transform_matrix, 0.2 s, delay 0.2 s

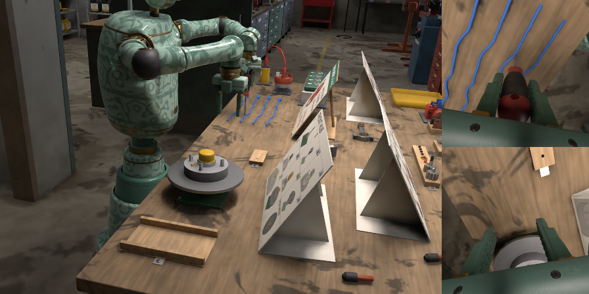R 428 -326 211, 1 0 -100, 99 -16 1, 56. L 422 252 160, -1 1 -100, -98 -18 1, 33. Base. Camera 636 -1743 684, -15 91 -39, 98 18 4
right matrix: 0.164 0.986 0.010 0.428 0.986 -0.164 -0.004 -0.326 -0.002 0.011 -1.000 0.211; gripper: 0.056
left matrix: 0.176 -0.984 -0.007 0.422 -0.984 -0.176 0.007 0.252 -0.009 0.006 -1.000 0.160; gripper: 0.033
base: 0.000 0.000 0.000

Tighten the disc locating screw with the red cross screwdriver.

right matrix: 0.164 0.986 0.010 0.428 0.987 -0.164 -0.004 -0.325 -0.003 0.010 -1.000 0.211; gripper: 0.055
left matrix: 0.185 -0.983 -0.007 0.421 -0.983 -0.185 0.003 0.253 -0.004 0.006 -1.000 0.169; gripper: 0.023
